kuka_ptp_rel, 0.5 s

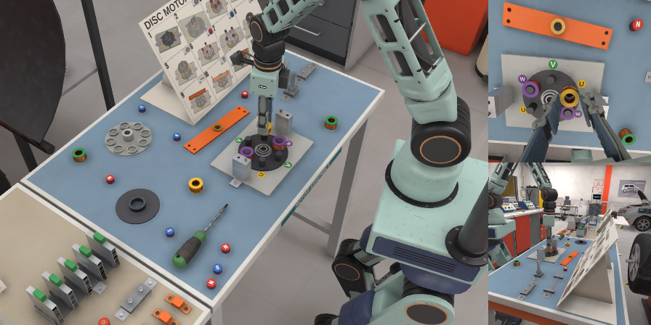R joints -7 27 -29 120 21 38 -43, 419 -130 74, 0 0 -100, 11 -99 0, 33. Torso joints 389. Base. Camera 122 829 1039, 23 -63 -75, -94 -35 1

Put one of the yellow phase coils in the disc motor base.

PTP_REL {A1 0.84, A2 1.33, A3 1.01, A4 0.23, A5 1.07, A6 -1.51, A7 -0.86}
GRIP(24.8)
